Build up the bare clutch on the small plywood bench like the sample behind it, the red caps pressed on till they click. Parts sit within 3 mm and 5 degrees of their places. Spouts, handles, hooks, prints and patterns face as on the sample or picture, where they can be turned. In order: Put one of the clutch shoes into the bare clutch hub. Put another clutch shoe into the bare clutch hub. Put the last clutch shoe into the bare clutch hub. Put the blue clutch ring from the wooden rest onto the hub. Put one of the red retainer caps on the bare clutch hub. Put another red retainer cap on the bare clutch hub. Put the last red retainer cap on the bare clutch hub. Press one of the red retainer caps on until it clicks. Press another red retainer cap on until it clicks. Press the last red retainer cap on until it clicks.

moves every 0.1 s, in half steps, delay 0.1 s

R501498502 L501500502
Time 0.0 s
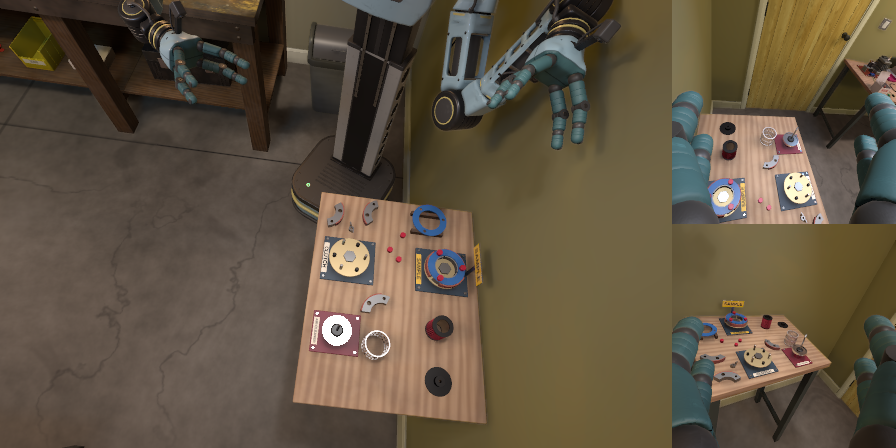C564 R451635392577507436441470425112t519434631i519566631m481566631r481434631e414614501 L585601348461529413409471531112t519566631i519434631m481434631r481566631e585657405

B502498502
B507492507
L500498503 B514485514
B522477522
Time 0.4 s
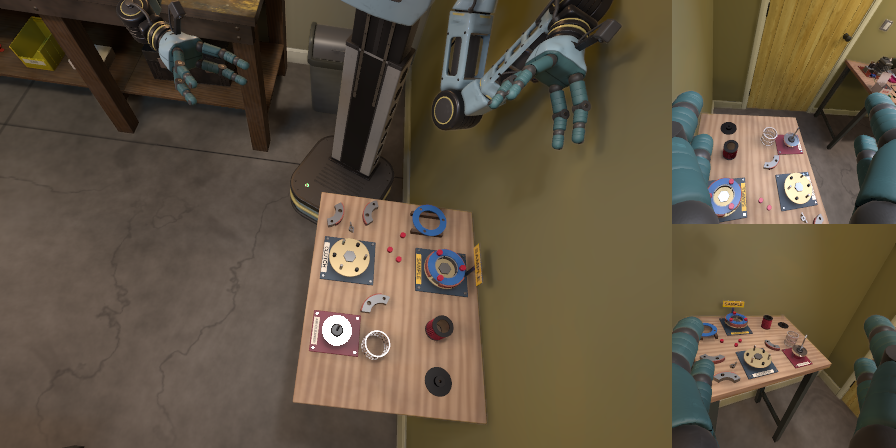C564 R450634389578507438443469424112t519434631i519566631m481566631r481434631e409614498 L585601348463529412409470529112t519566631i519434631m481434631r481566631e582657406

B529470528
B535464534
B540459539
B544455543
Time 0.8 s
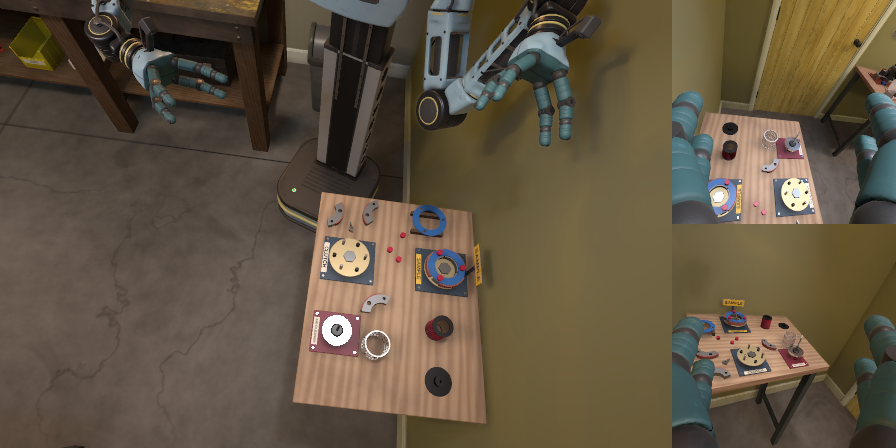C564 R440634375584507446450470419112t519434631i519566631m481566631r481434631e390614480 L578601348471529409407471520112t519566631i519434631m481434631r481566631e571657405

L501500502 B546453545
B548452547
B549452547
B548452546
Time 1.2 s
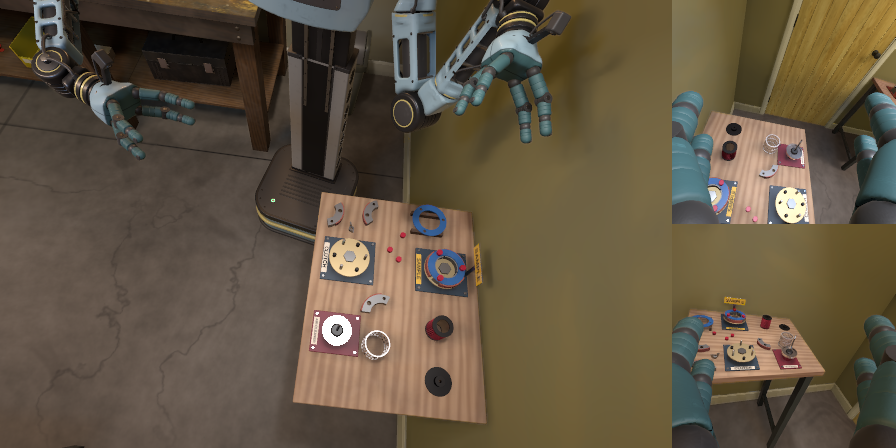C564 R429634355590507458462470413112t519434631i519566631m481566631r481434631e365614451 L569601347484529406405471507112t519566631i519434631m481434631r481566631e555657402

B545454544
B542457541
B537462537
B532467531
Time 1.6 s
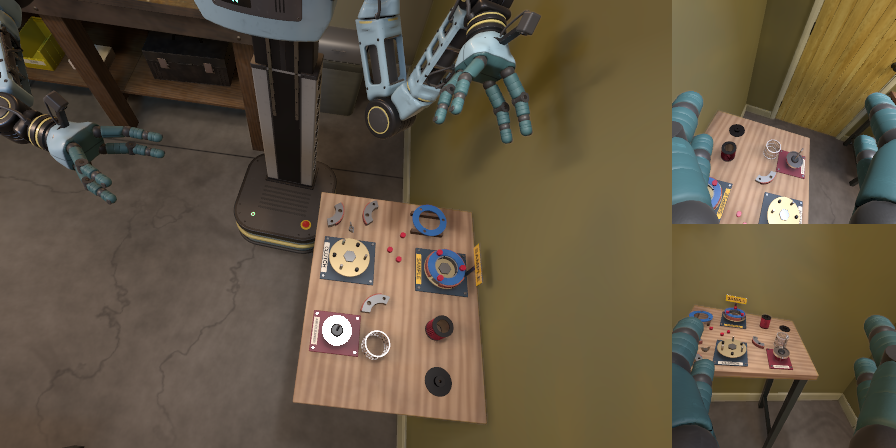C564 R421635335595507469473470409112t519434631i519566631m481566631r481434631e347614424 L561601344496529405405471495112t519566631i519434631m481434631r481566631e541657398

R507498505 B525473525
B519480519
B511488512
hold
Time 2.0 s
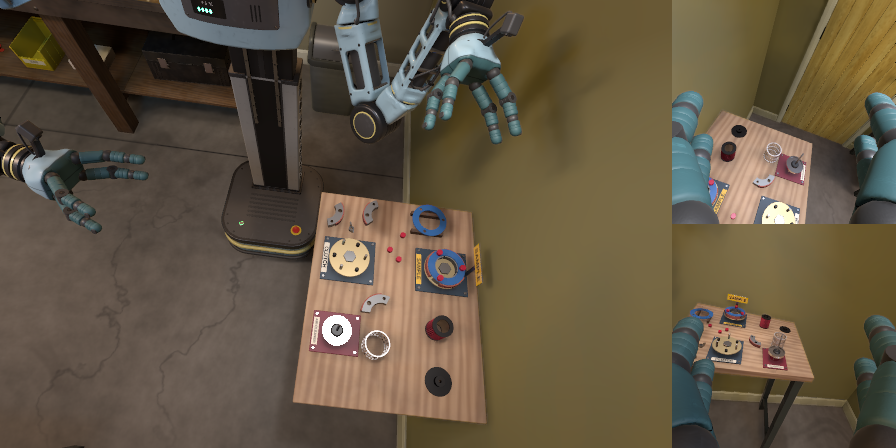C564 R419635325597507475478470407112t519434631i519566631m481566631r481434631e339614409 L558601343502530404405471489112t519566631i519434631m481434631r481566631e535657395

hold
hold
hold
hold
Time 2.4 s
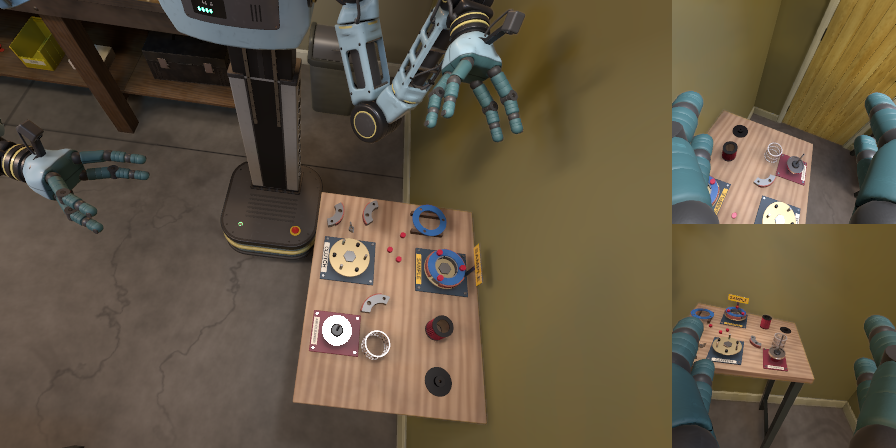C564 R420634326597507475478470407112t519434631i519566631m481566631r481434631e339614409 L560601344502529404405470489112t519566631i519434631m481434631r481566631e535657395

hold
hold
hold
hold
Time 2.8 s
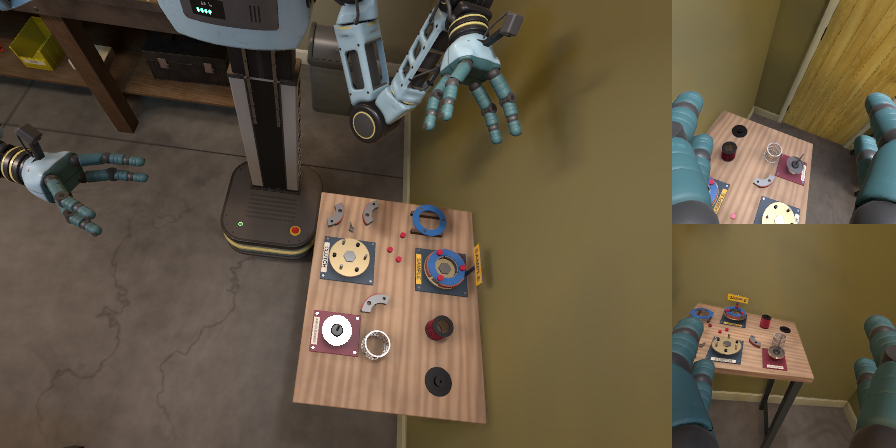C564 R419635326597507475478470407112t519434631i519566631m481566631r481434631e339614409 L559601343502530404405471489112t519566631i519434631m481434631r481566631e535657395

hold
hold
hold
R500500503 L500500503
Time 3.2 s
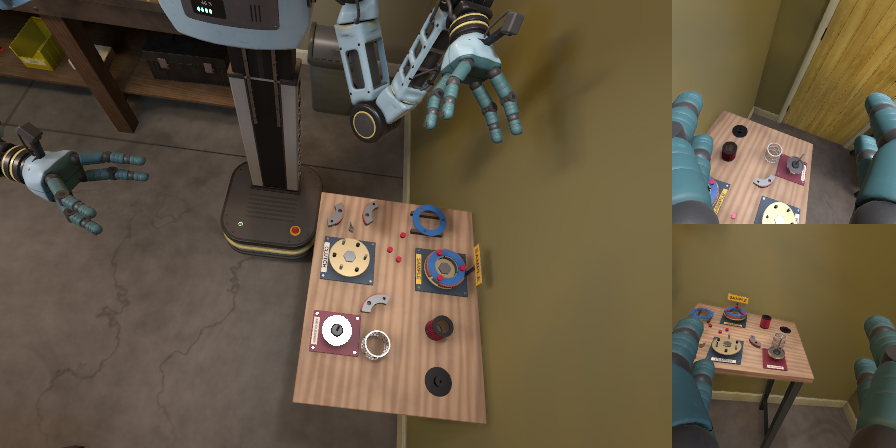C564 R420635326597507475478470407112t519434631i519566631m481566631r481434631e339614409 L559601343502529404405471489112t519566631i519434631m481434631r481566631e535657395

R500510503e502512499 L500510503e500512500
R500526503e502530499 L501528504e500530500
R500546503e503548497 L500546503e498548501
R501558502e503558497 L501558502e495558504
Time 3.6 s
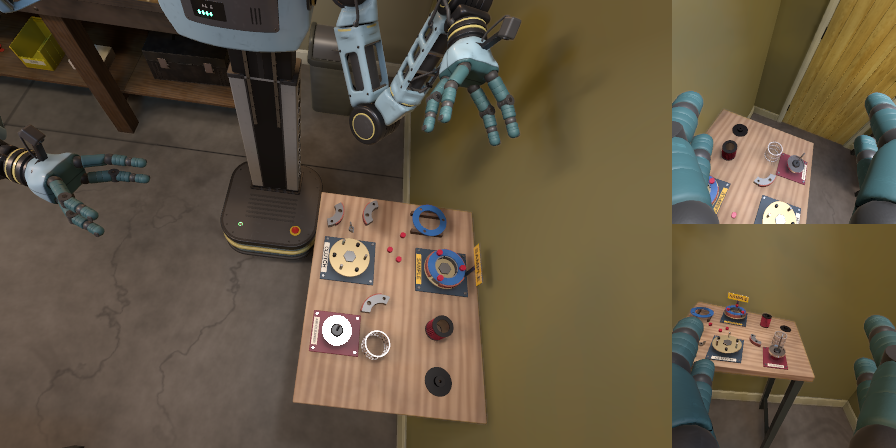C564 R420638326597507475478470407112t519434631i519566631m481566631r481434631e339617409 L559605343502529404405470489112t519566631i519434631m481434631r481566631e534661395

R501564502e503560497 L501562502e495562507
R501556502e502556499 L500556503e497558503
R500542503e500548500 L500542503e505546493
hold
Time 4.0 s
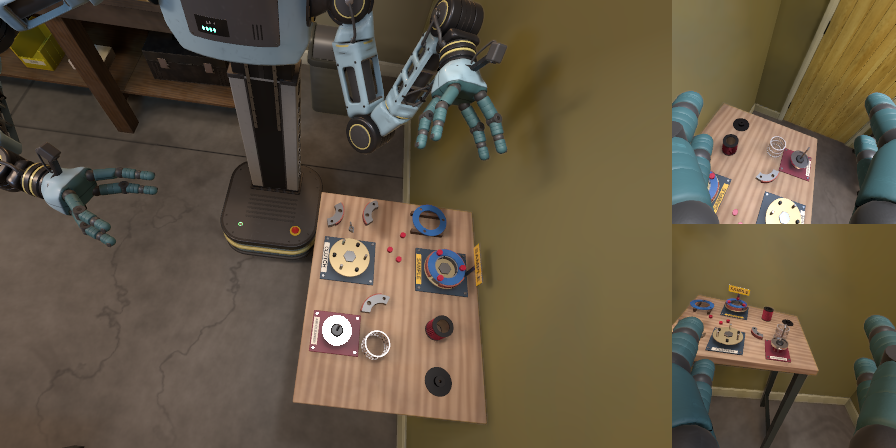C564 R420647326597507475478470407112t519434631i519566631m481566631r481434631e339625409 L559614343502529404405470489112t519566631i519434631m481434631r481566631e534669396

hold
hold
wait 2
L497498500498502501500
L491492489494506499500e499502506
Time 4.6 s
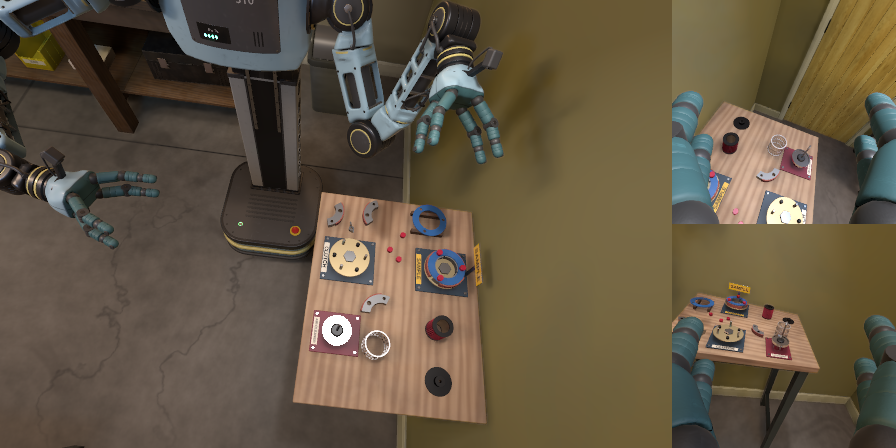C564 R420649326597507475478470407112t519434631i519566631m481566631r481434631e339628409 L559616343502529404405471489112t519566631i519434631m481434631r481566631e535672395

L476482471488514502500e503506510
L456472453480522504500e504510517
L434464435472534510500e503514523
L411458425464542519500e503516529
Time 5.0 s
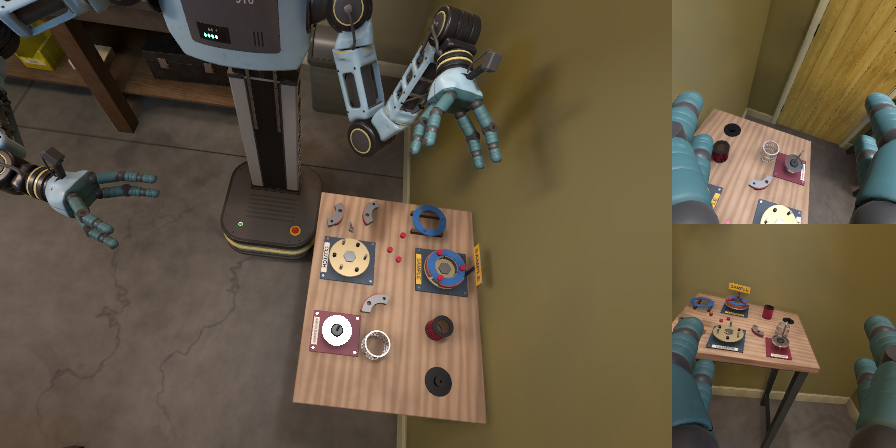C564 R420649326597507475478470407112t519434631i519566631m481566631r481434631e339628409 L556613339496525403405469496112t519566631i519434631m481434631r481566631e535672396

L390456419460550533500e505520535
L379458421458556550500e504522540
L378466426460560568500e505522545
L390478432468558588500e505522550
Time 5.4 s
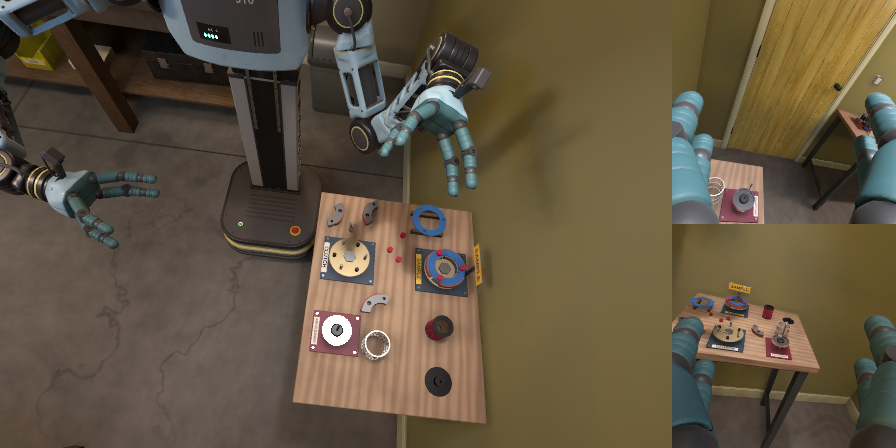C564 R420649326597507475478470407112t519434631i519566631m481566631r481434631e339628409 L536605324465499406416456532112t519566631i519434631m481434631r481566631e537675402

L416498435479550607500e506522555
L452526431492540623500e505522557
L489564424508526633500e507520559
L524610416524510638500e507516559
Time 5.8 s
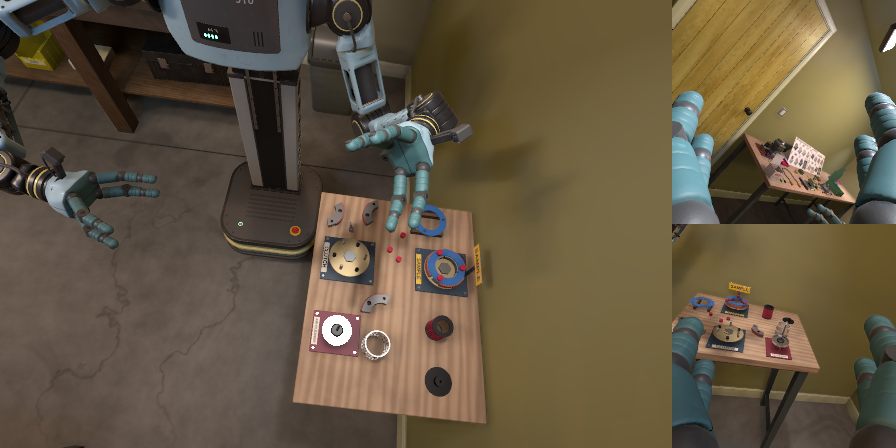C564 R419649326597507475478470407112t519434631i519566631m481566631r481434631e339628409 L523603314451467419456429555112t519566631i519434631m481434631r481566631e538678409

L551660414539494633500e507514559
L568706422551480626500
L574742439558468613500e506508552
L572758465561462597500e508504548
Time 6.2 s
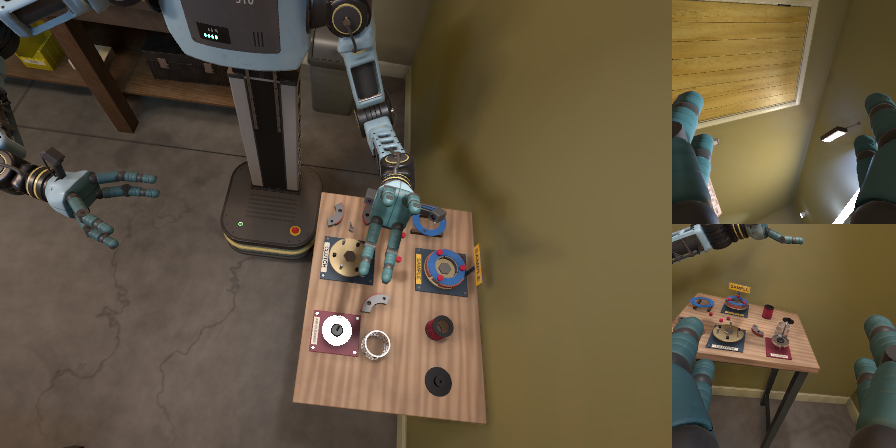C564 R419649326597507475478470407112t519434631i519566631m481566631r481434631e339628409 L531628299486457411526412539112t519566631i519434631m481434631r481566631e538681420

L562756491562458579500e511502542
L551734512555460561500e517498533
L540694524547466545500e515498524
L529638526534474529500e511498517
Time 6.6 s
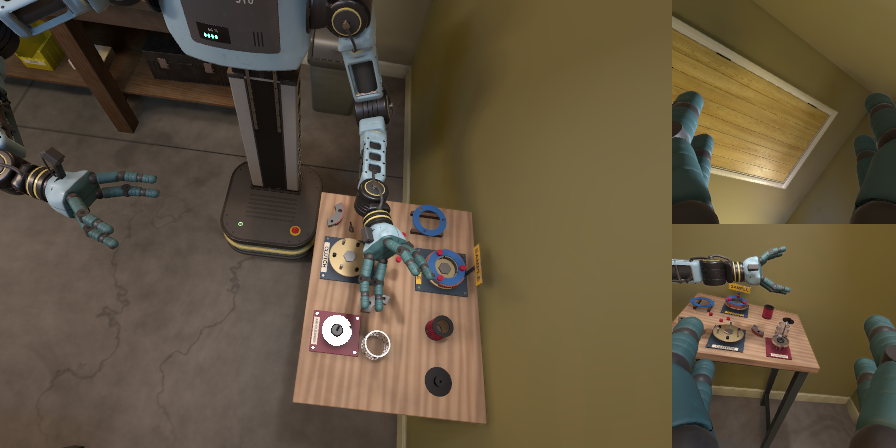C564 R419649326597507475478470407112t519434631i519566631m481566631r481434631e339628409 L541668297519487403557421522112t519566631i519434631m481434631r481566631e539682427

L515582519522484518500
L506538511
L502514506505498503500
hold
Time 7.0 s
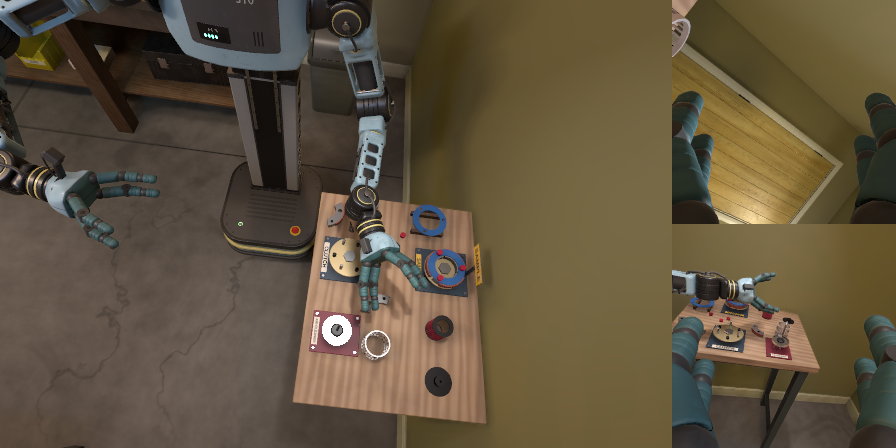C564 R420649326597507475478470407112t519434631i519566631m481566631r481434631e339628409 L544682299528501404563425518112t519566631i519434631m481434631r481566631e540682428

hold
hold
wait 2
L500496503
hold
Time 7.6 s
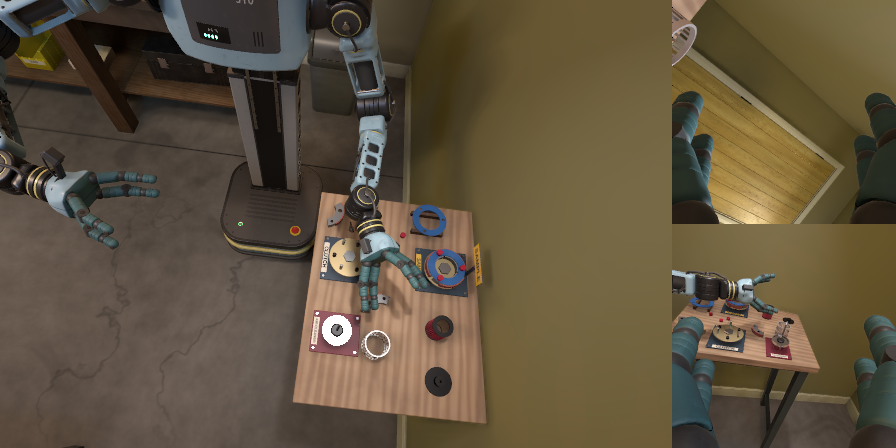C564 R419649326597507475478470407112t519434631i519566631m481566631r481434631e339628409 L544683300528502404564425517112t519566631i519434631m481434631r481566631e540681428

hold
hold
Le492502499
Le460514502
Le424524505
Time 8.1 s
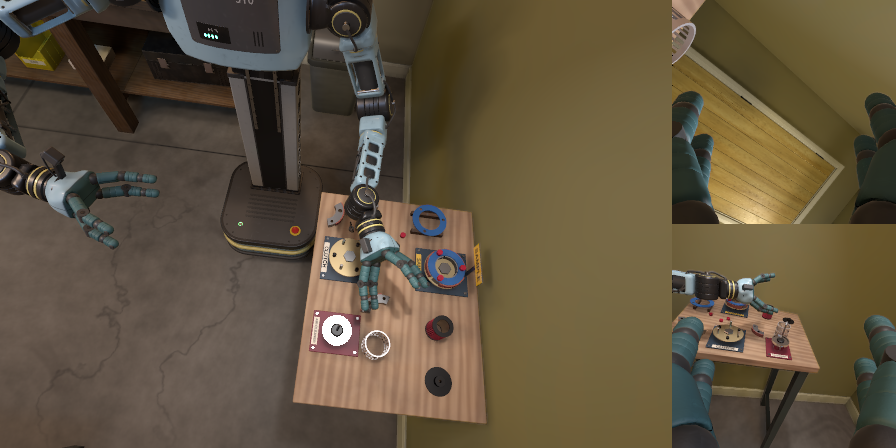C564 R419649326597507475478470407112t519434631i519566631m481566631r481434631e339628409 L544683300528502404563425517112t519566631i519434631m481434631r481566631e540681428

Le402528503
L500498503e398522498
Le405514495
Le416508491
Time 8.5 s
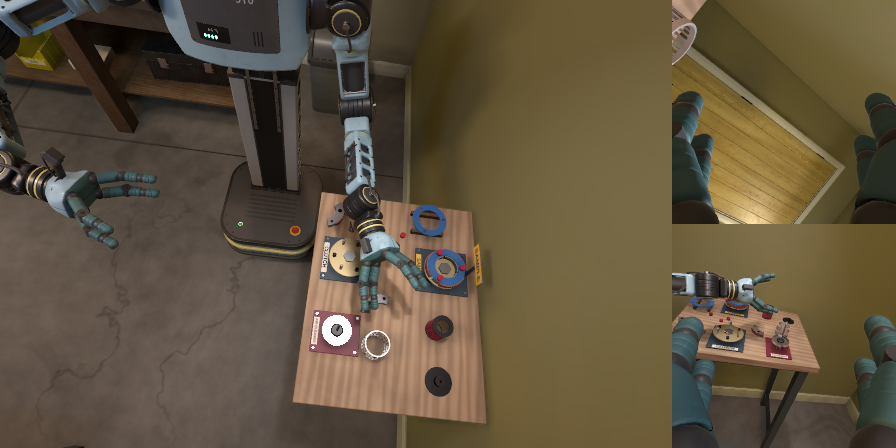C564 R419649326597507475478470407112t519434631i519566631m481566631r481434631e339628409 L544683300528502404564425517112t519566631i519434631m481434631r481566631e524686429

L503498503e429504488
Le440502490
Lt500493500i500507500m500507500r500493500e456500490
L504494505501502502500t500488500i500512500m500512500r500488500
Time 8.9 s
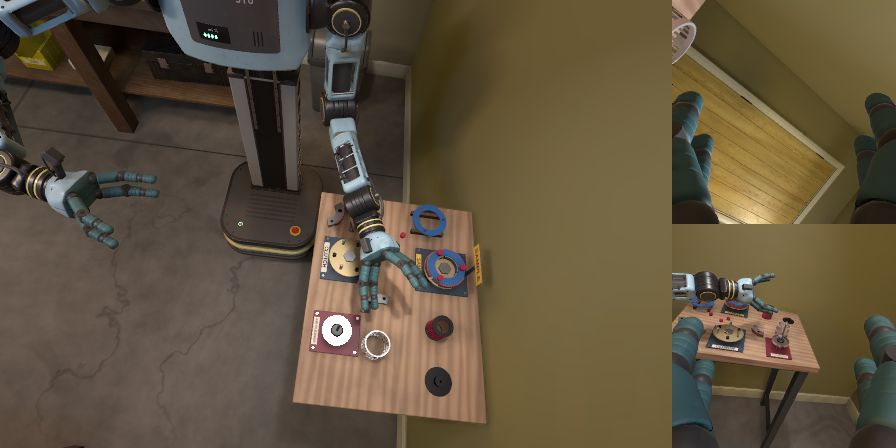C564 R419649326597507475478470407112t519434631i519566631m481566631r481434631e339628409 L544683300528502404564425517112t519566631i519434631m481434631r481566631e516686428

L504492507505508506500t500488500i500512500m500512500r500488500
L507490515510514512500t500489500i500511500m500511500r500489500e576498521
L508494522515520516500t500489500i500511500m500511500r500489500e609490530
L509502526519528520500t500489500i500511500m500511500r500489500e639476534
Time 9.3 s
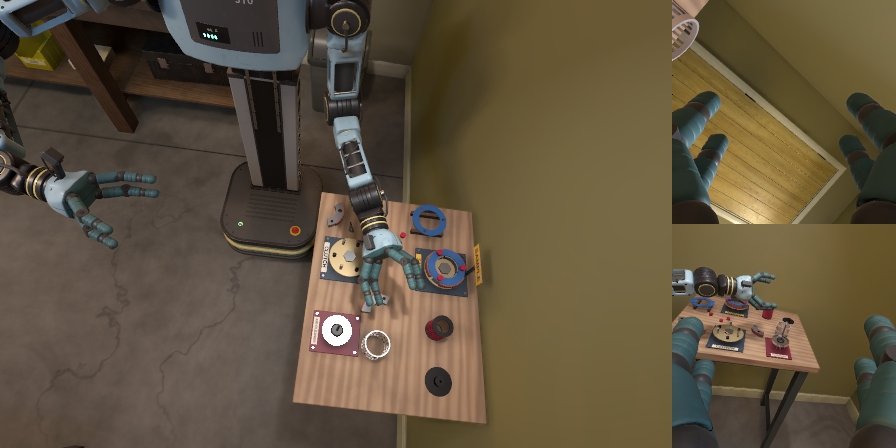C564 R419649326597507475478470407112t519434631i519566631m481566631r481434631e339628409 L545682301522507403568428510084t519549631i519449631m481449631r481551631e523686430

L507508528525532524500t500489500i500511500m500511500r500489500e659456530
L507516528529534526500t500489500i500511500m500511500r500489500
L505522525532534523500t500489500i500511500m500511500r500489500
L506526521533534522500t500488500i500511500m500511500r500489500
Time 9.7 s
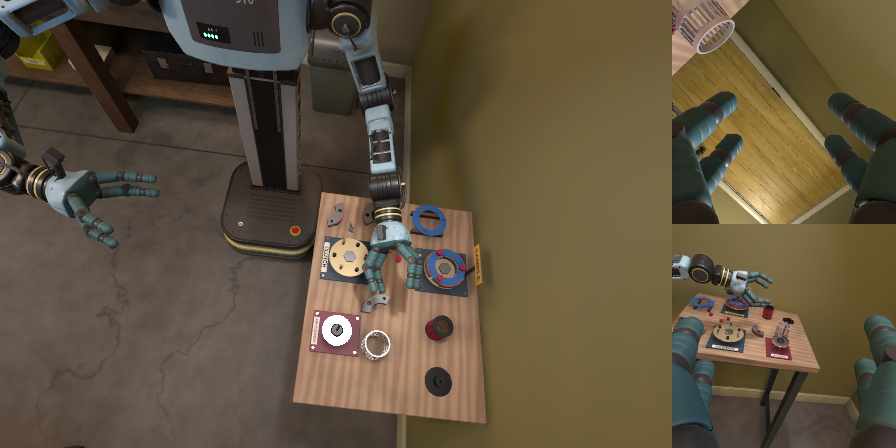C564 R420649326597507475478470407112t519434631i519566631m481566631r481434631e339628409 L546684305503523403577438488058t519536631i519462632m481462632r481538631e548678435

L505528516535534521500t500488500i500512500m500512500r500488500
L504530512536534519500t500494500i500511500m500511500r500489500
L502532509540534517500t500496500i500506500m500506500r500494500e624346446
L501534507540532514500t500498499i500502499m500502499r500498499e603334427
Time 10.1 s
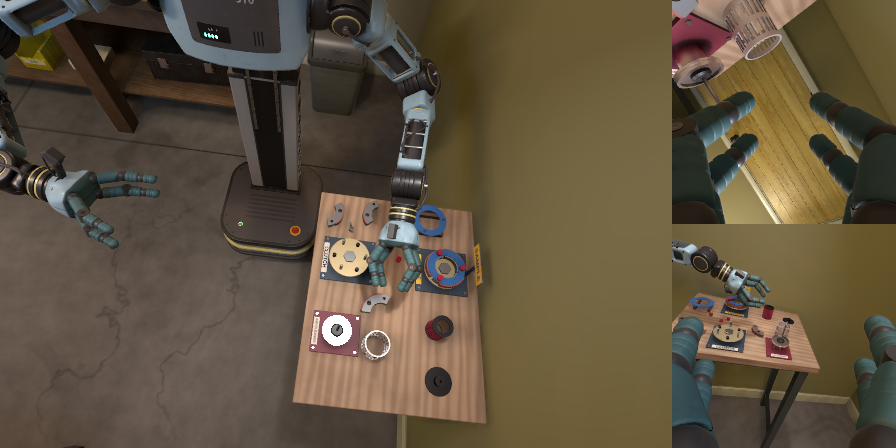C564 R420649326597507475478470407112t519434631i519566631m481566631r481434631e339628409 L545689307481540410579452462036t519526631i519473632m481473632r481527632e570658431

L508534506542528510500t500494498i500507498m500507498r500493498e569356423
L515534503542526507500t500499500i500502500m500502500r500498500e534410434
L514532501542526504500
L503532500544528503500
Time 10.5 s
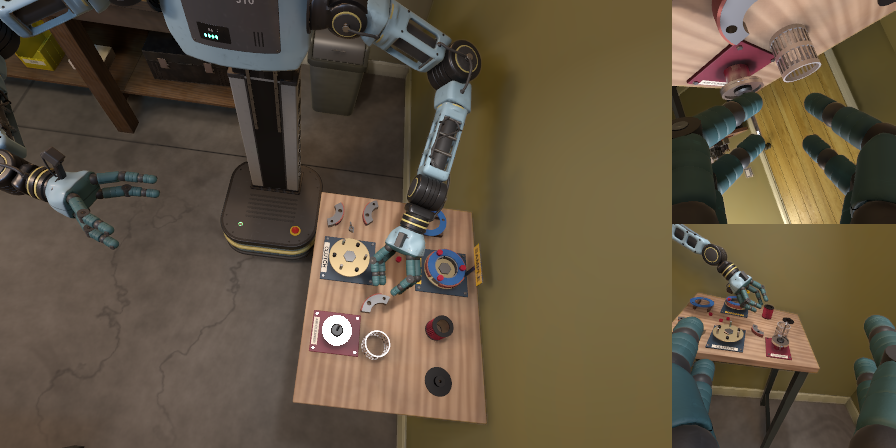C564 R420649326597507475478470407112t519434631i519566631m481566631r481434631e339628409 L546695308468556424574465443030t519523631i519477631m481477631r481523631e578642423

L493534498542528502500
L489538496543528499500
L488540494543528493500
L488542494542526489500
